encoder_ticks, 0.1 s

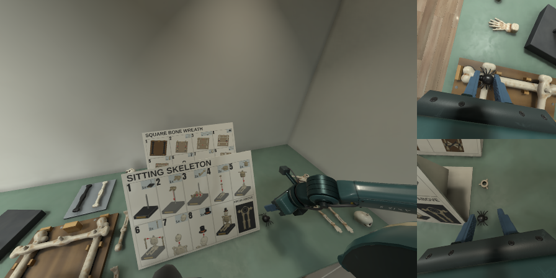R joints 38 92 -69 134 -130 46 39, 347 -333 82, 42 12 -90, 30 -95 1, 48. L joints 18 94 -53 126 -131 78 136, 273 485 65, 1 45 -89, 100 -1 1, 30. Torso joints 493. Base. Camera 114 -25 571, 81 -20 -55, -25 -97 0
2479,3095,1258,3567,570,2567,2494,48,2253,3113,1443,3478,563,2933,3598,30,493,0,0,2048

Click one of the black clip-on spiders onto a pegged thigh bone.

2482,3088,1262,3568,573,2580,2495,48,2241,3091,1431,3444,549,2912,3591,0,492,0,0,2048
